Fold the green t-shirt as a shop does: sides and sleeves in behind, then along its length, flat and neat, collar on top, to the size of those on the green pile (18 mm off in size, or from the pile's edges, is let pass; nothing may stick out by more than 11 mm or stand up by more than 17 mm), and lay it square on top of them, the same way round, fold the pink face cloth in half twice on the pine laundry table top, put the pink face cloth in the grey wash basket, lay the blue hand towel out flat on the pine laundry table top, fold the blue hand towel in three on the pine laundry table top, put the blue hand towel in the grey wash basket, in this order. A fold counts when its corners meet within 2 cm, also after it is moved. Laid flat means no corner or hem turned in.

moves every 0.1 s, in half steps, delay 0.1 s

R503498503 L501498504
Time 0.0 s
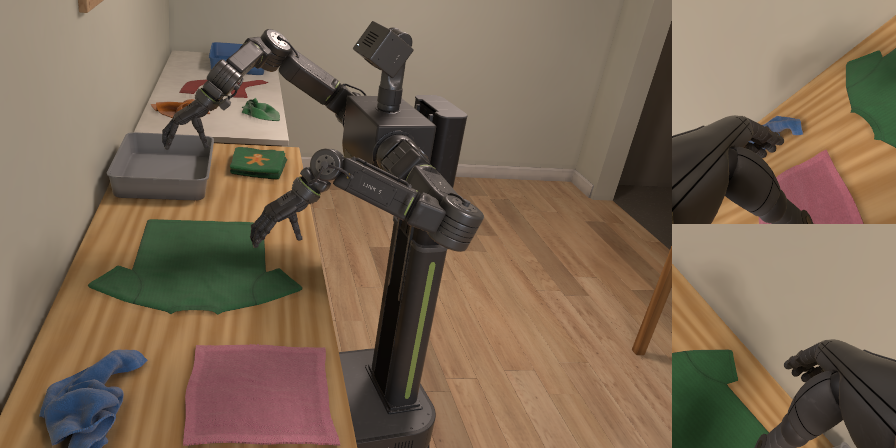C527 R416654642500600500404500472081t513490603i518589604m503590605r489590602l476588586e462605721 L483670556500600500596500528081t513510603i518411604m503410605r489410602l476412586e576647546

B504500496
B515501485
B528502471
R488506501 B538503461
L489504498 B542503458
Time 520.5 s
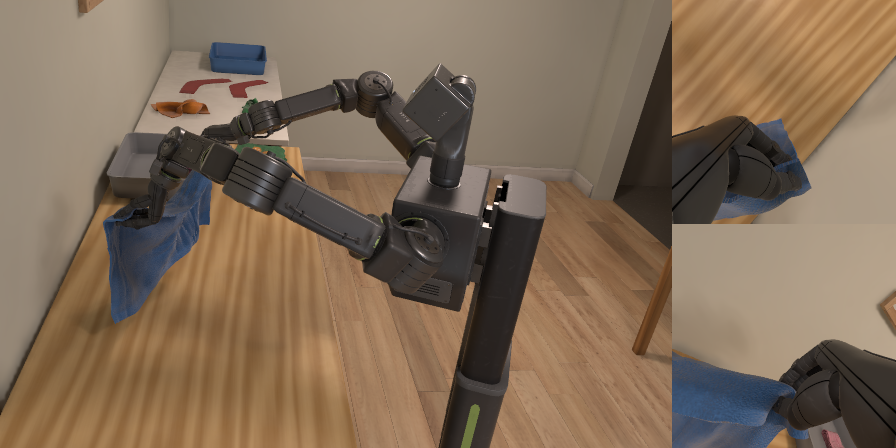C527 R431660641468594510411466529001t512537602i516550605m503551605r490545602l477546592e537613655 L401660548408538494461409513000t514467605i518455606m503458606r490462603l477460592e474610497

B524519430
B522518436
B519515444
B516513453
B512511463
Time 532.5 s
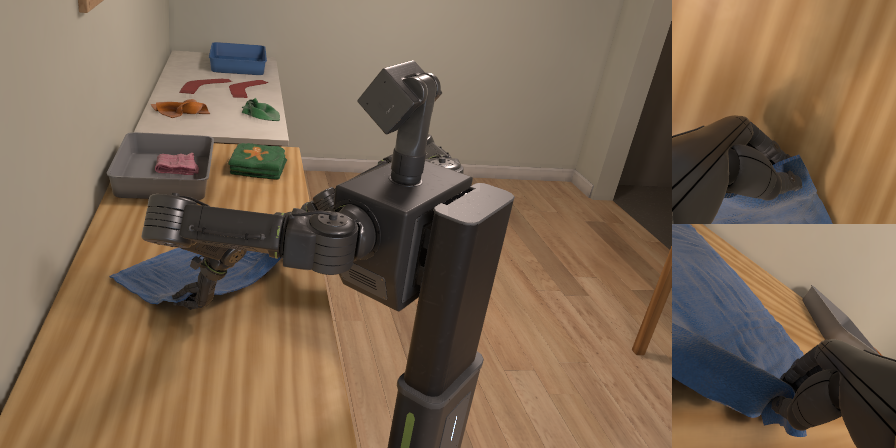C527 R483730661486599507413484547000t512537602i516550605m503551605r490545602l477546592e575655665 L424730576414545525463412530000t514467605i518455606m503458606r490462603l477460592e434646519

R502512500499500496500 L503508495500500498500
R502512500497500495500 L501510496
R504512499 L501510496497500497500
R502512500497500497500 L501510496
R502512500499500496500 L503510495
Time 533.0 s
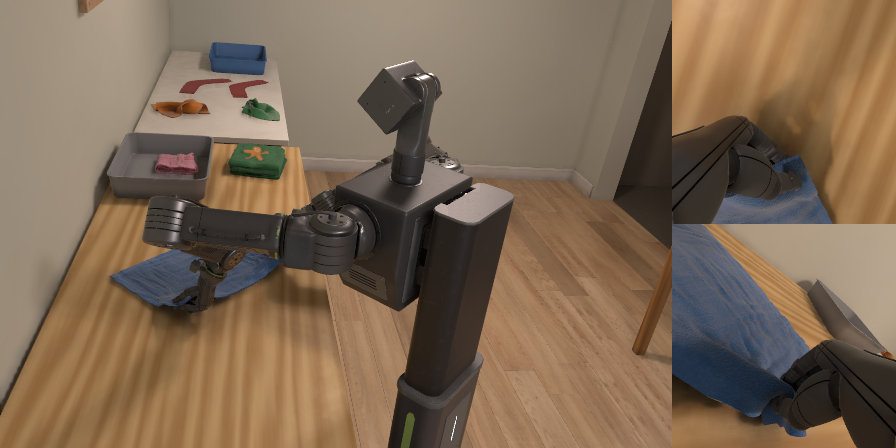C527 R484733661489599505413488547000t512537602i516550605m503551605r490545602l477546592e573655665 L424732575415547524461413531000t514467605i518455606m503458606r490462603l477460592e434647519

R502512500499500496500 L503510495500500498500
R504512499499500496500 L503510495499500496500
R504512499497500497500 L501510496497500497500
R502512500497500497500 L501510498
R502510500497500497500 L501508498498500499500
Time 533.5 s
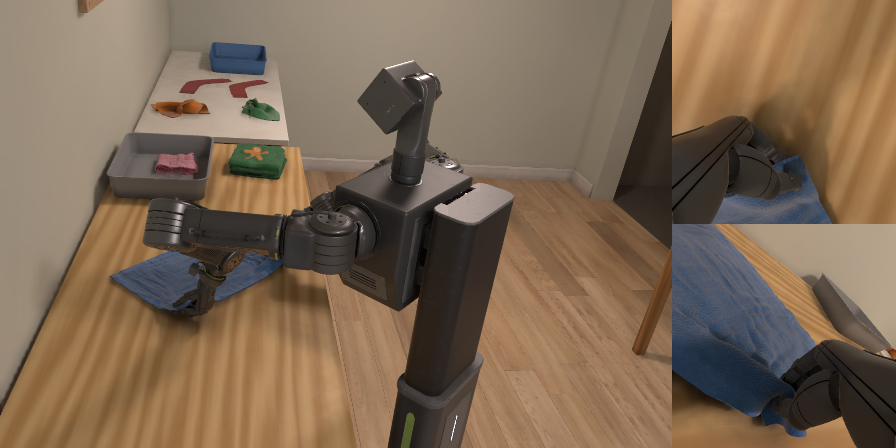C527 R484736661492600504412491547000t512537602i516550605m503551605r490545602l477546592e572656665 L424735575416549523459415532000t514467605i518454606m503458606r490462603l477460592e435648519

R502508500 L501506498
R501504498500500498500
hold
hold
hold
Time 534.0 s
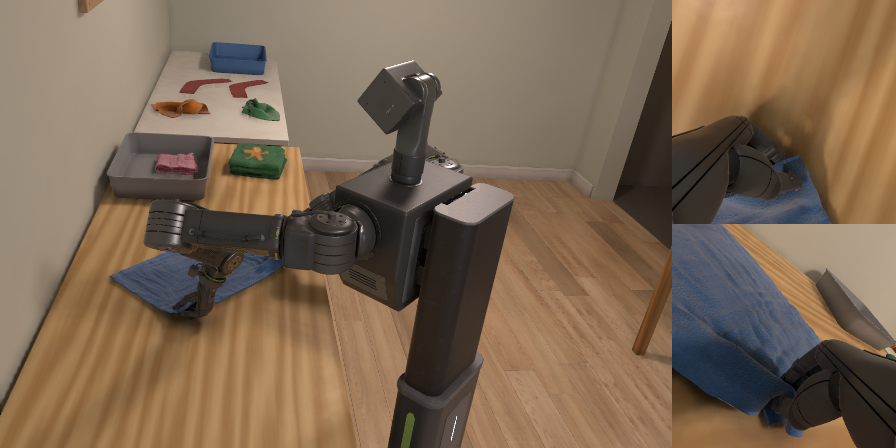C527 R485738661494600503412493548000t512537602i516550605m503551605r490545602l477546592e571656665 L424736574416550523459415533000t514467605i518454606m503458606r490462603l477460592e435649520

Rt504520490i501485495m501492497 L502496500t502469484i498520491m501508495r500499500l500499500
R503500497t503511495i501491497m501495498r500502500l500503500 L500494500t501478490i498514494m500505497r500497500l499496500
R505500497t501495501i501500500m501501500r500507500l500507500 L498492500t499496497i500499499m500496499r499490500l499493500
R507500496t500491502i500502500 L498492500t499499499i501501499m500498500r500493500l500494500
R507498496t500484502i500507500m500506500r500508500l501507500 L498490500t499505500i502494500m500492500r500493500l500491500
Rt500489502i500503500m500502500r500503500l500503500 L498492500t498503500i501499499m500496500l500496500
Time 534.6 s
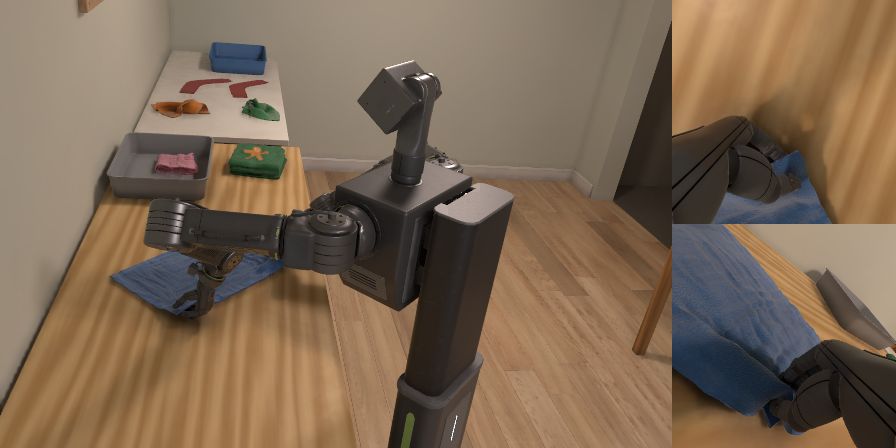C527 R485738661494600503412493547006t512533603i518551605m503552605r490550602l477552592e571657665 L424735575416550523458415533001t514467604i517452606m503454605r489455602l476455592e435649520

R505498495t500491500i500507500m500507500r500507500l500507500 L499492496t499509499i500494498m500491499r500493500l500494500
R505498495t500498500i500502500m500502500r500503500l500503500 L501492494t500502500i500500499m500499500r500497500l500498500
R507496494t500495500i500506500m500507500r500508500l500508500 L503492487t500506500i499494500m500495500r500493500l500494500
R507496496t500498500i500502500m500502500r500503500l500503500 L504494483t500503500i500496500l500495500
R507494496t500494500i500506500m500506500r500507500l500507499 L507494476t500507500i500492500m500493500r500492500l500493500
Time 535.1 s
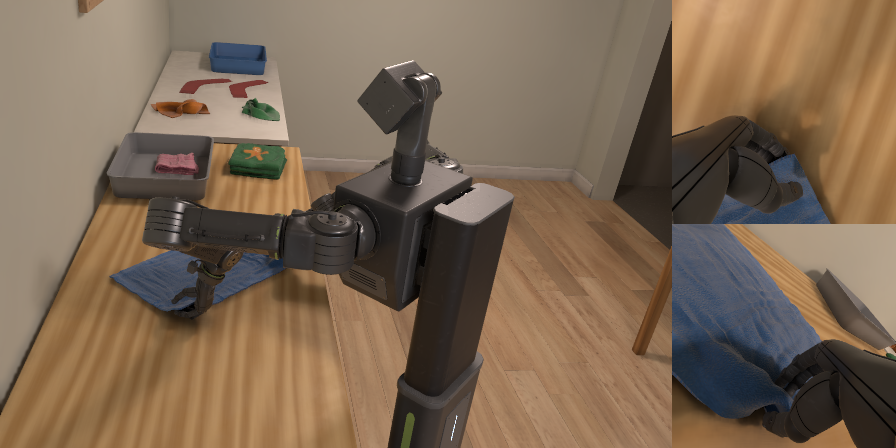C527 R486738660494600503412493547025t512521605i518558605m503558605r490558602l477559592e572657665 L424734574416550523459415533013t512474605i518448605m503448605r490448602l476447592e434647519

R505492497t500499500i500501500m500501500r500501500l500501499 L510494473t500502500i500498500m500498500r500498500l500497500e496488484
R505486495t500494500i500506500m500506500r500506500l500506500e502492501 L511494469t500506500i500494500m500494500r500494500l500493500
R505482495t500498500i500502500m500501500r500501500l500502500 L512494464t500503500i500498500m500498500r500498500l500497500
R505474497t500493500i500507500m500507500r500507500l501505500 L512490462t500506500i500494500m500494500r500494500l500494500
R503472497t500498500i500501500m500501500r500501500l500501500 L513488460t500502500i500498500m500498500r500498500l500498500
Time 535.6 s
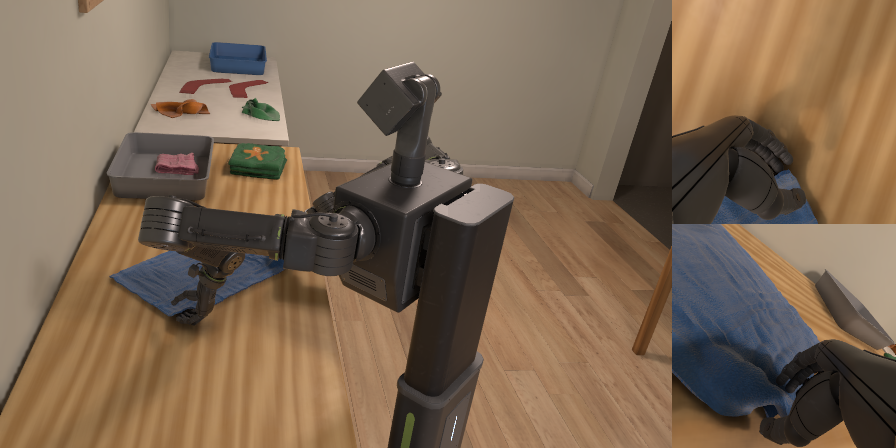C527 R487736660494600503412493548037t512515605i518564605m503564605r490565602l477567592e574655665 L426732568416550523459415533028t512481604i518440605m503440605r490440603l476438592e434645515

R501462498t501493500i500506500m500506500r500506500l500506500 L510480465t500505500i500495500m500495500r500495500l501495500
R501454498t501498500i500501500m500501500r500501500l500502500 L509472469t500502500i500498500m500498500r500498500l501498500
R501446498t500494500i500507500m500506500r500506500l500504500 L507460476t500506500i500495500m500495500r500495500l500495499
R502442500t500498500i500502500m500502500r500502500 L506450480t500503500i500498500m500498500r500498500l500498499
R502438500t500494500i500506500m500506500r500506500l500504500 L505442485t500505500i500495500m500495500r500495500l500495500
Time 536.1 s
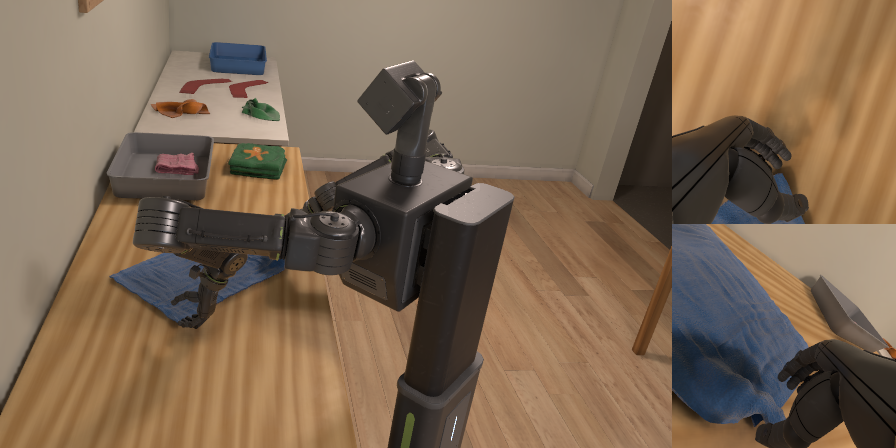C527 R488727660494600503412493548048t513509605i518570605m503569605r490570602l477571592e576651666 L428727561416550523459415533038t512486604i518435605m503435605r489435603l477433592e433642507

R500438498 L502440489l500497500
R500456498l500502499 L501456494l500497500
R501478498l500502499
hold
Rl501500500
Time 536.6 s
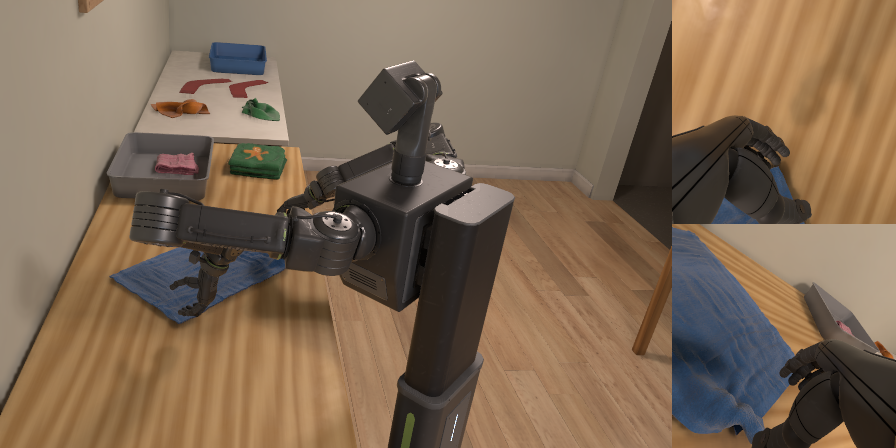C527 R488716659494600503412493548059t513503605i518575605m503575605r490576602l477576591e579646666 L428717559416550523458415533048t512490604i518430605m503430605r489430603l477428592e434636501

L501500498
Rl500500501 L501498498
R502498500t500501500l500500501 L502494501503494497500
Ri500499500m500499500r500499500 L503490505507488494500i500501500
Rt500504500i500498500 L502488508508482492500
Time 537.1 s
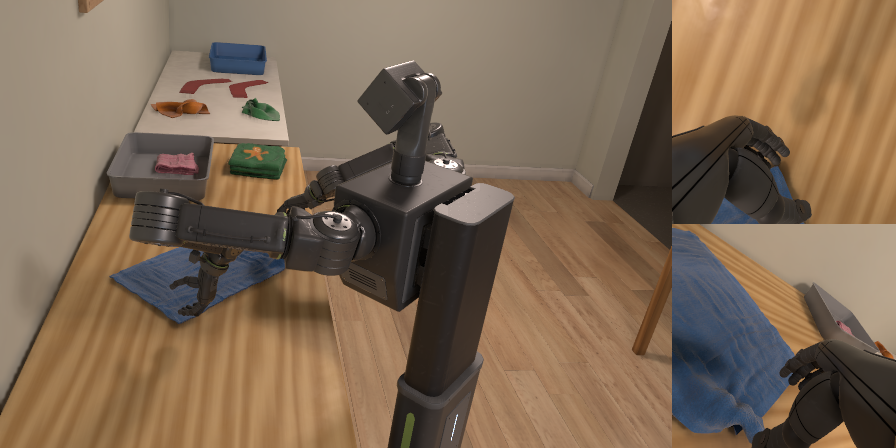C527 R488716660494600503412493548060t513503605i518575605m503575605r490576602l477577591e579646666 L428717559416550522458415532048t512490604i518430605m503430605r489430603l477428592e434636501

R502498501500502500500t500501500 L502488510508482492500m500501500l500501500
Rt500505500i500497500m500498500 L504488509508480492500
Rt500500499i499500500m500499500r500499500 L505488511510480491500r500501500
R502498500500500498500t500499500 L505488513510480491500
R502498500t500499500i499500500m500499500r500498500l500499500 L505488513512478489500t501498500i500501500
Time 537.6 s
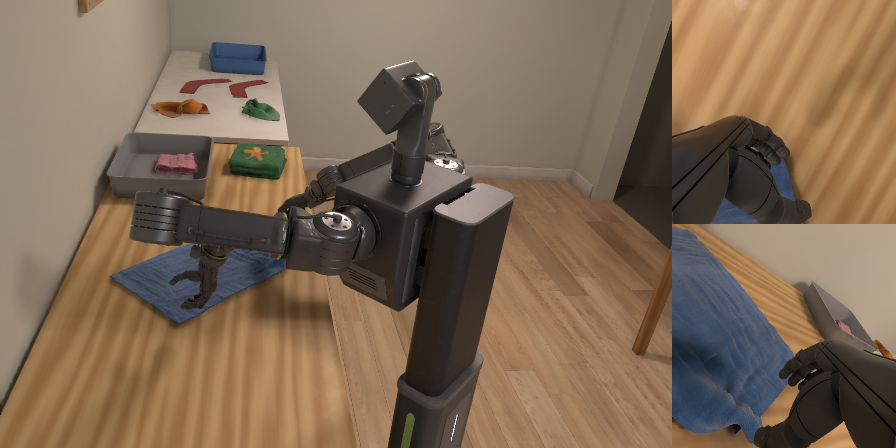C527 R488716660494600503413493548053t513507605i518573605m503573605r490575602l477576591e579646666 L429714561417554514449417520047t512491604i518431605m503431605r489430603l477429592e434635501

R502496501500502498500i500499500 L508488515512478489500t501499500
Rt500501500l500499500 L506486517512476489500l500501500
R504496501t500505500i501498500m500499500 L507486519512474489500m500501500
R504498501t500502500m500498500r500499500l500499500 L509486520514474489500m501500500r500501500
R504498501500502500500t500506500i500497500 L509488522513472487500m500501500
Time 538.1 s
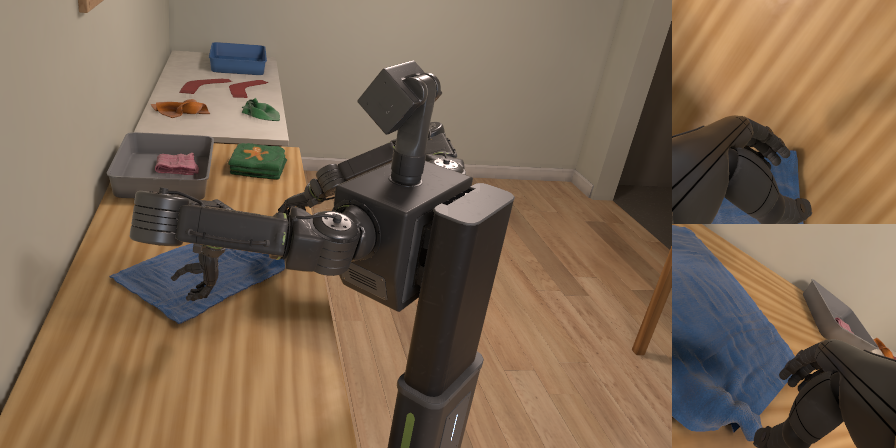C527 R488716661495600502413495549053t513507604i517572605m503573605r490573602l477574591e579645666 L430712565420561504440420502046t513490604i518432605m503431605r489431603l477430592e434635502

R502498501t499500500i500499500m500498500r500498500l500498500 L510488524513472487500r500501500l500501500
R503498503500502498500t500499500i500499500 L510488526515470486500t500495500i500503500m500501500
R505498503t500499500r500498500l500498500 L513490528515468486500t500498500i500502500m500502500r500501500
R505498503i500499500m500499500 L513490530517468486500t500494500i500503500
R504498501500502498500t500501500i500498500m500498500r500498500l500499500 L514490532517466484500t499500500i500501500r500502500l500501500
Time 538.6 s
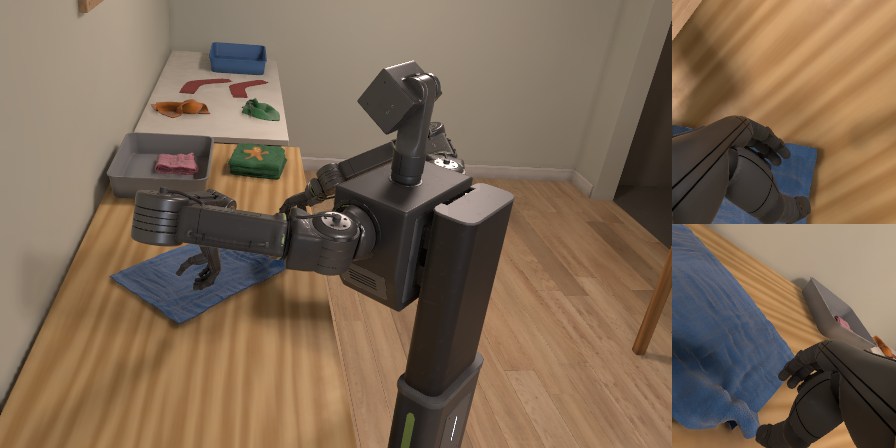C527 R489716661496600502414495550049t512509605i518570605m503570605r490571602l477572591e579645666 L432710570428569493434428479041t513487604i518434605m503432605r490432603l477431592e434636503

R505498503t500506500i500497500 L514492534517466484500t500501500m500501500
R505498503t500502500i500498500m500498500r500498500l500498500 L513494536517464484500t500501500l500502500
R505500503500502500500t500505500i500497500m500498500 L515496538517464484500m500501500l500501500
R505500503t501509499i500494500m500496500r500498500 L516496539519464483500t500499500i500501500m500502500r500502500l500502500e500506516
R505500503500502498500t500499500i500499500m500499500e496492501 L517498539519464483500t500495500i500503500m500501500l500501500e500506516
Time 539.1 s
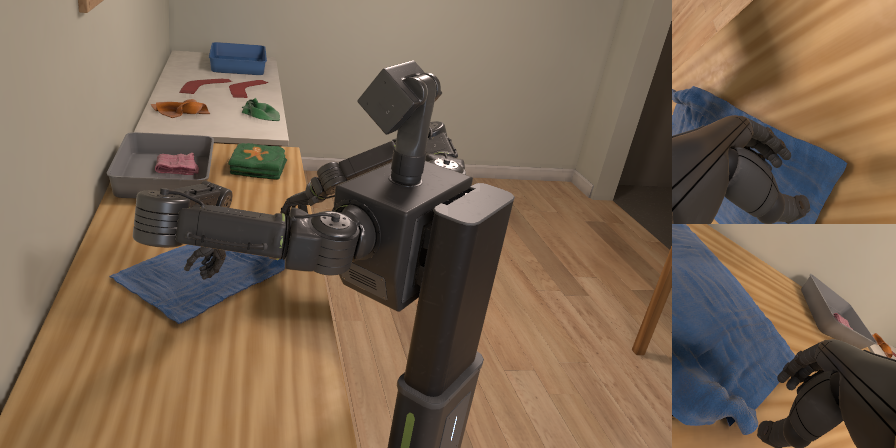C527 R489716662497600502414496551043t513512605i518567605m503568605r490568602l477569591e580645666 L435709578440579484435441452040t513487604i518435605m503434605r490434603l477433592e433638506

R505498505t500499500i500499500m500499500r500498500l500499500 L518500541519464483500t500498500i500502500m500502500l500502500e500506516
R505498505t499496500i500502500 L521502544519464483500t500493499i500503500m500502500
R505498503500502500500t500499500i500500499m500499500r500498500l500498500 L521502546519464483500t499500500i500501500r500502500l500502500
R505498503i500500499 L522502548519464485500t500496500i500502500
R505498503500502498500i500499500l500498500 L524504548517466486500t500501500m500502500r500502499l500502500
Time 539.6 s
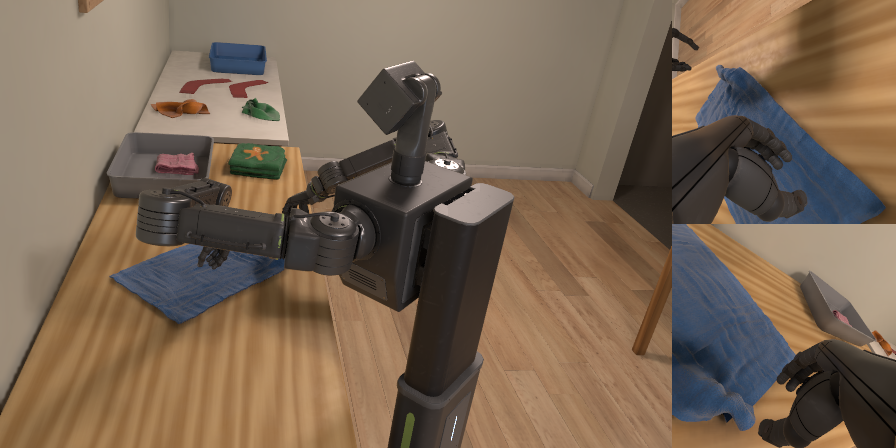C527 R490716664498600502415497552039t513514604i518565605m503566605r490566603l477568591e580644666 L440709588457588481446457428031t513481604i518438605m503437605r490436603l477435592e434640511

R505498505t500505499i500498500m500499499 L526504549517468486500t500497500i500502500m500501500l500501500
R505498505t500502500i500499501m500498500r500498500 L524506550517468484500t500501500m500502500r500502500l500502500
R505498505500502500500t500506500i500498500m500498500l500499500 L524506550517468484500t500497500m500501500
R505500503t500500501i500499500l500499500 L524508548515470486500t500501500i500501500m500502500r500502500l500502500
R503500503 L525508545516472488500t500496500i500502500m500501500
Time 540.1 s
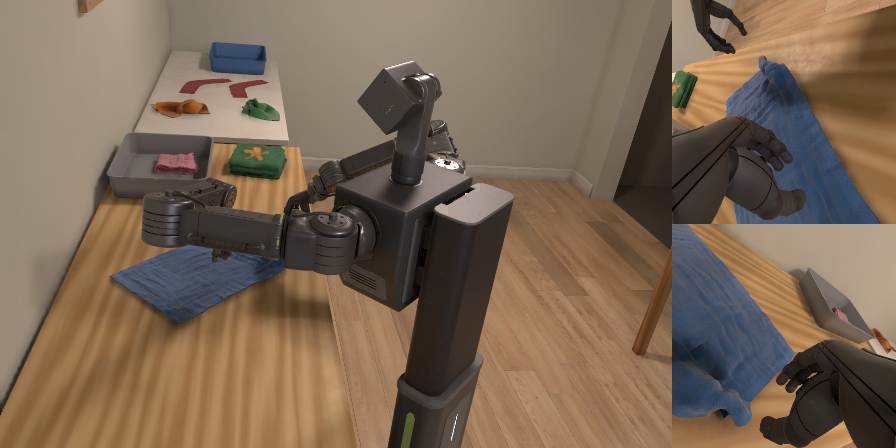C527 R491716665499600501415498553034t513517604i518563605m503564605r490564603l477566591e581644666 L446711600473595483463473411029t513480604i518440605m504439605r490439602l477437592e434644517

R503500503t500499500r500499500l500499500 L525508543514472489500t500501500i500501500m500502500r500502500l500502500
R505498503498502499500t500499500m500499500 L525508543514474489500t500495499i500502500l500501500e507516529
R505498503t500501500i500501500m500499500l500499500 L523508544514474489500t500501500m500502500r500502500l500501500e507516531
Rt500500499i500499500 L522510542514476489500t500496500m500501500l500501500e507514529
R504500501t500501500m500499500r500499500l500499500 L521510538512478489500t500501500i500501500m500502500l500502500e508522527
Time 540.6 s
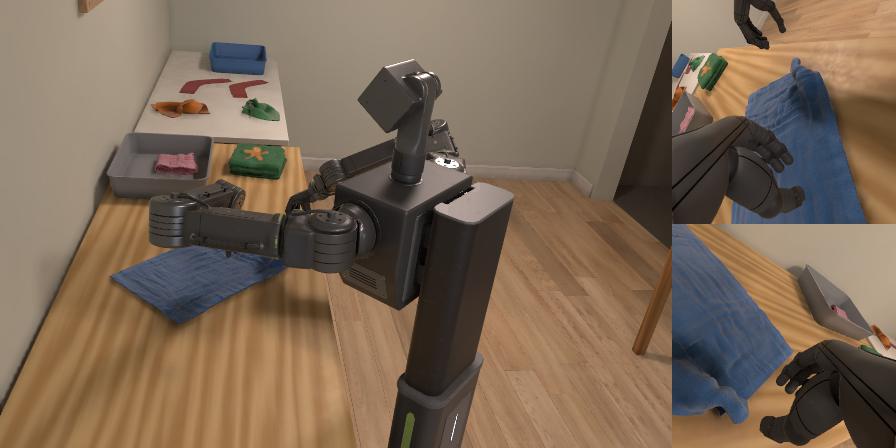C527 R492716666499600500416499554033t513517605i518563605m503562605r490563603l477565591e582643666 L452713611485598488481486403023t513477604i518442605m504441605r490441602l477439592e435648523

R502498501 L521508536510478491500t500496500i500502500r500501500e508518527
R503498503i500499500m500499500l500499500 L521508536510480491500t500501500i500501500r500501500
R505500503t500504500i500498500m500499500 L520510534510480491500t500497500i500501500r500501500
Rt500501500i500499500r500499500l500499500 L520508534510482491500t500502500i500499500r500501500l500501500
R504498501500502498500 L520510532510482491500t500496500i500502500m500501500r500501500
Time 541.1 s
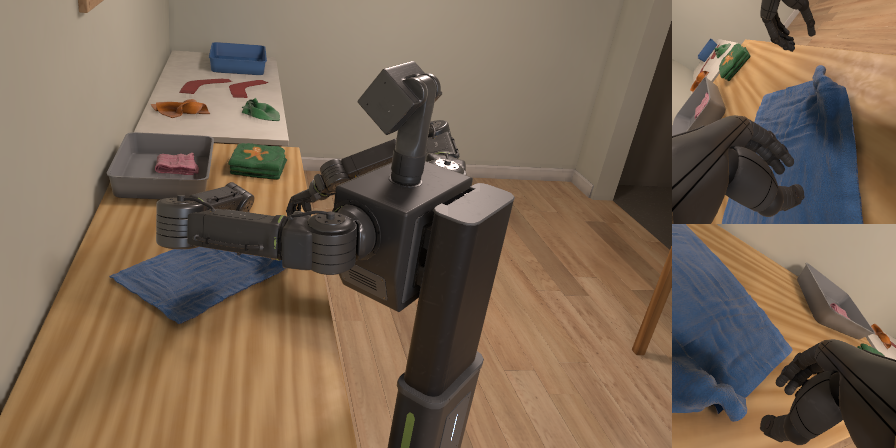C527 R493716667499600500416499554031t513518605i518561605m504561605r490562603l477564591e582644666 L456715620494600495498494400020t513476604i518444605m504443605r490443602l477441592e437652529

R502498501 L518510531510482491500t500501500i500501500
Rt500499500 L511506520
L506502509
hold
hold
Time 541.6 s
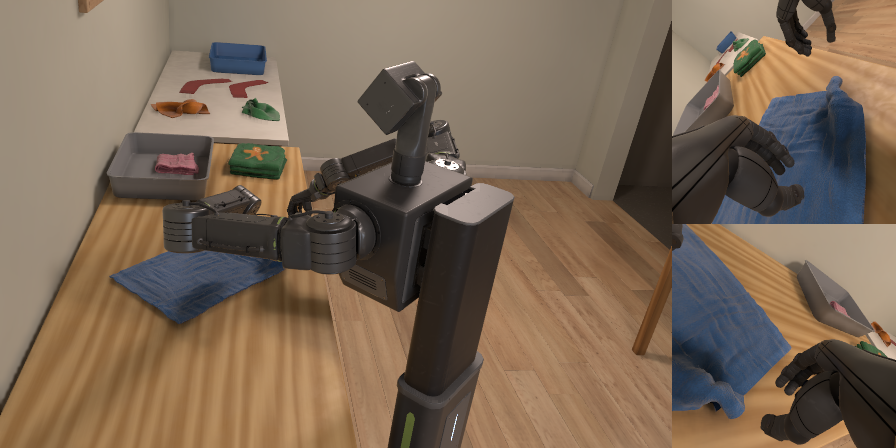C527 R493716668500600500416500555030t513518605i518560605m504561605r490561603l477563591e583644666 L460717627500600500508500400019t513476604i518445605m504444605r490444602l477442592e439656533

hold
hold
hold
L499498496
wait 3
R495498503499498504500t500501500i500499500m500499500r500499500l500499500 L511500504500500498500t500498500r500501500l500501500
R486500510497498507500l500498500 L521500509501502496500t501493498i500503499m500502499r500502500l500502500
R479500515496496509500t500505499i500498500 L530502515501502496500t500498500i500501500m500501500
